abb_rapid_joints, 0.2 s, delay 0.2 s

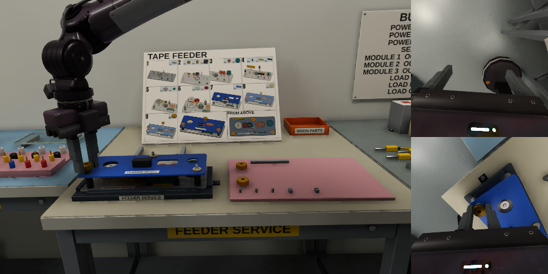R joints 55 -7 -55 27 -66 -47 94, 552 7 70, 0 0 -100, 14 -99 0, 24. L joints 73 58 -94 85 -71 -7 115, 486 356 158, 0 0 -100, 0 -100 0, 110. Torso joints 946. Base. Camera -14 278 307, 63 -71 -31, -76 -65 -4
T_ROB_R: MoveAbsJ [54.8,-7.2,-55.2,26.8,-66.2,-46.7,94.1], vmax, fine, tool0;
T_ROB_R: g_MoveTo 24.3;
T_ROB_L: MoveAbsJ [73.5,58.4,-93.6,84.7,-71.5,-6.9,115.4], vmax, fine, tool0;
T_ROB_L: g_MoveTo 110.0;
Set_torso [945.7];
Set_base [0.0,0.0,0.0];

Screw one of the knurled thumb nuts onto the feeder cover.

T_ROB_R: MoveAbsJ [52.7,-7.3,-49.4,27.6,-64.3,-52.2,112.2], vmax, fine, tool0;
T_ROB_R: g_MoveTo 0.0;
T_ROB_L: MoveAbsJ [73.5,58.4,-93.6,84.6,-71.4,-6.9,115.3], vmax, fine, tool0;
Set_base [-0.1,0.0,0.0];
